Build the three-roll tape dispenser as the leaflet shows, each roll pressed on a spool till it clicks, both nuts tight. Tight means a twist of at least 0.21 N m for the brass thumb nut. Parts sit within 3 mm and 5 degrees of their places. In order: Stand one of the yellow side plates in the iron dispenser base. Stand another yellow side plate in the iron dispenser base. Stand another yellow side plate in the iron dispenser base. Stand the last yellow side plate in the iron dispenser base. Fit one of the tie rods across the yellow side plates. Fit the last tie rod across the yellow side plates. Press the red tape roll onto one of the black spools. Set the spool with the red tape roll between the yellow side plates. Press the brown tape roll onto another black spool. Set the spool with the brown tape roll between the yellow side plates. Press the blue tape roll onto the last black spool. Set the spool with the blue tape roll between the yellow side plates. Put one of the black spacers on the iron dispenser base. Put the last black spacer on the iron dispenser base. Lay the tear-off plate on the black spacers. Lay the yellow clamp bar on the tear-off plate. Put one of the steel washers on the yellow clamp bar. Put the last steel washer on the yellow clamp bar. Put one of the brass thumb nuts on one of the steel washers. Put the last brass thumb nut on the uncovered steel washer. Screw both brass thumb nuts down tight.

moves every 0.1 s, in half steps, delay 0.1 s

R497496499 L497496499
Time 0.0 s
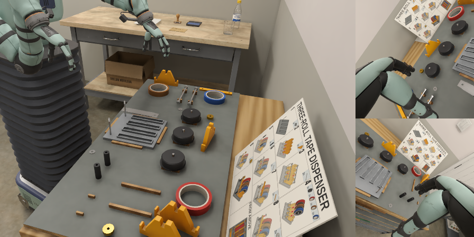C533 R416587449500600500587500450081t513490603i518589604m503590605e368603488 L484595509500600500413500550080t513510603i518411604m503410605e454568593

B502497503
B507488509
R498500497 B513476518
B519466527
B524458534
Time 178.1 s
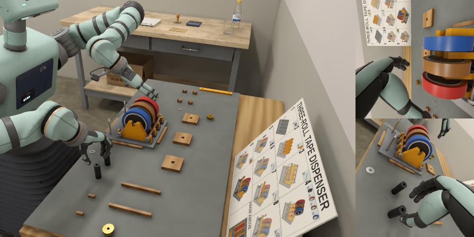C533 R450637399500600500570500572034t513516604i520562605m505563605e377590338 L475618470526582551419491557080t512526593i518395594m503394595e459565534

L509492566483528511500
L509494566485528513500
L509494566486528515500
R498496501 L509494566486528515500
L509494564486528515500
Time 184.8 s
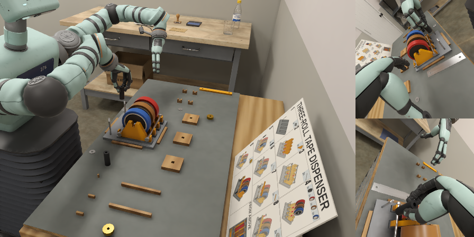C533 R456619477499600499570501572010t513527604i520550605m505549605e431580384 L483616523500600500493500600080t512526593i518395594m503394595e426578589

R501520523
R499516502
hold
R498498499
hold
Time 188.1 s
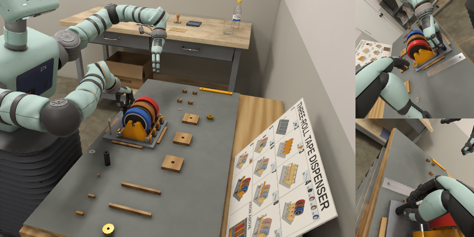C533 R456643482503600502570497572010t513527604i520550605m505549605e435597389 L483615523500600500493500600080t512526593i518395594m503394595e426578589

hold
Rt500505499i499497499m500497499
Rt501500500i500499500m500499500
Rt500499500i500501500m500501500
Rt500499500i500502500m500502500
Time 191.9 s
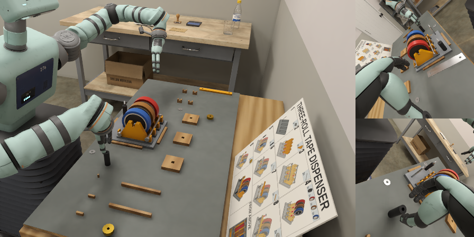C533 R453637414500600501499499600035t513516605i520563606m506563606e399602346 L483615523500600500493500600080t512526593i518395594m503394595e426578589

R498504501
R496516501
R496526501498498501500
R498530501
R498528501
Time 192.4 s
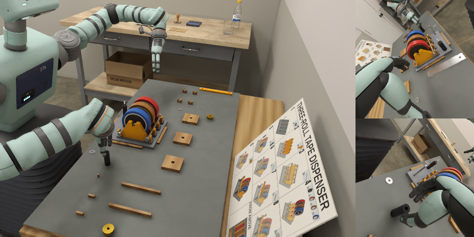C533 R453640414500600500498500600035t513516605i520563606m506563606e400604346 L483615523500600500493500600080t512526593i518395594m503394595e426578589

R498522501
R498512501
hold
hold
hold
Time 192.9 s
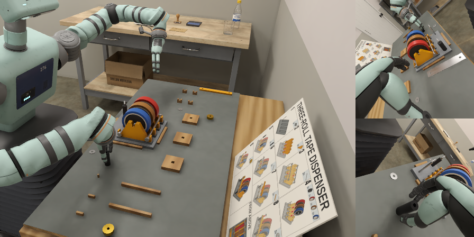C533 R453646414500600499498501600035t513516605i520563606m506563606e400607346 L483615523500600500493500600080t512526593i518395594m503394595e426578589

Rt500507500i500494500m500494500
R498498499
Ri500494500
Rt500505500i500493500m500494500
Rt500504500i500494500m500494500
Rt500504500i500493500m500494500
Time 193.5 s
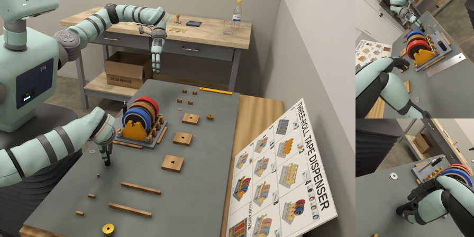C533 R453646414500600499498501600019t513523605i520555606m506556606e400607346 L483615523500600500493500600080t512526593i518395594m503394595e426578589

Rt500505500i500493500m500494500
Rt500505500i500493500m500494500
Rt500501499i499497499m500498499
Rt500506498i499497498m500498498
Rt501511497i498496498m499497498
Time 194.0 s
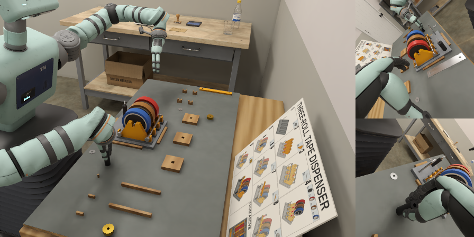C533 R453646414500600499498501600012t513525605i521548606m506550606e400607346 L483615523500600500493500600080t512526593i518395594m503394595e426578589

Rt501514496i499495498m499496498
Rt501512496
Ri499493498m500494498
R498490501
R498478501t501510497
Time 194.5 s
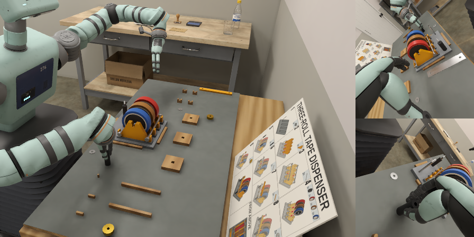C533 R453646414500600499498501600010t513528604i521549606m505550605e400607346 L483615523500600500493500600080t512526593i518395594m503394595e426578589

R498466501
R496458501
R494454516
R490450545
R489448570
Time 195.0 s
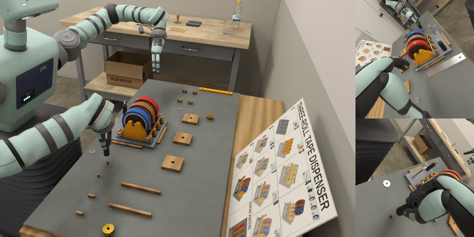C533 R453636417500600499498501600010t513527604i521548606m505550606e401603347 L483615523500600500493500600080t512526593i518395594m503394595e426578589

R488446581
R486446586
R484448586
R485456582
R487472575
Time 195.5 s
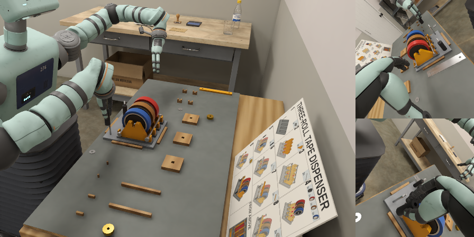C533 R450622440500600499498501600010t513527604i521548606m505550606e414595356 L483615523500600500493500600080t512526593i518395594m503394595e426578589

R491494555
R493512527
R495516506
hold
hold
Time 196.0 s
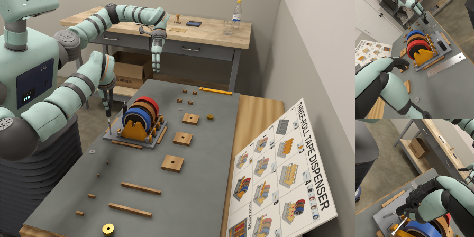C533 R448623450500600499498501600010t513527604i521548606m505550606e420594363 L483616523500600500493500600080t512526593i518395594m503394595e426578589

hold
hold
R497504497506500500500
R497508497511500501500
R499504496
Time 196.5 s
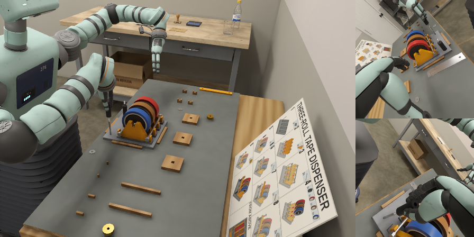C533 R448624450499600502498498600010t513527604i521548606m505550606e420595362 L483616523500600500493500600080t512526593i518395594m503394595e426578589

hold
R498498499
hold
hold
hold
R498498499502500499500
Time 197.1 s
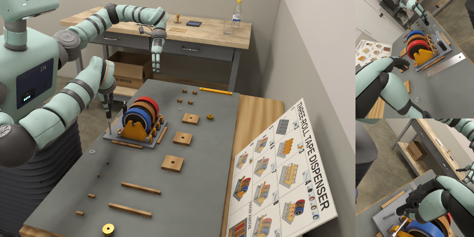C533 R448624450499600504498496600010t513527604i521548606m505550606e419597362 L483615523500600500493500600080t512526593i518395594m503394595e426578589

R496500499
R495504497
R498506499
R498510499
R498516499
